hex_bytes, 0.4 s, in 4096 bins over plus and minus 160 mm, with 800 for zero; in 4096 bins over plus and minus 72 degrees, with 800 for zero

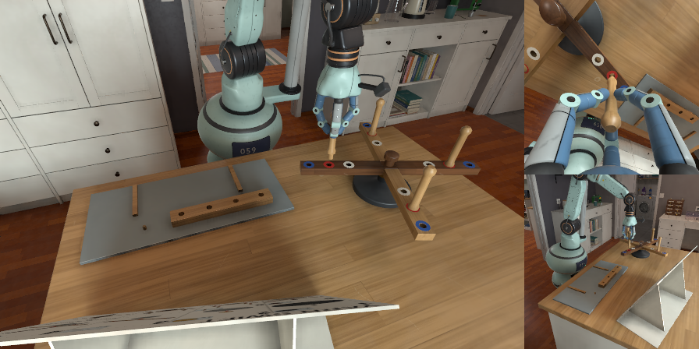R 163 335 579, 4 100 -2, -94 3 -34, 9, tips 0 -12 145, 10 6 145, -11 6 146. Base. Camera 515, 0 63 78, 100 0 0

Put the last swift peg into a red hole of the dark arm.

7EA80F8E180D81C801E1C800800800800800800800800800800800800
